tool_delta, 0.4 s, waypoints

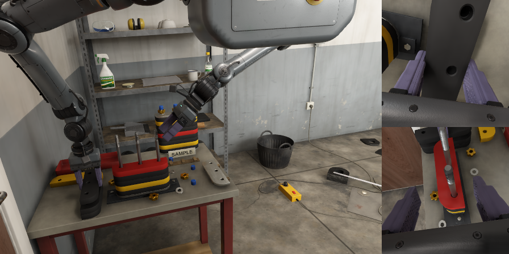R -110 345 865, -74 65 -19, -25 0 97, 76. L -383 500 799, 0 100 0, -96 0 -27, 53. Base. Camera 573, -2 36 93, 100 5 0

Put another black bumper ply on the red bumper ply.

R500500500500500500501 L500476352500500547490 B500500500
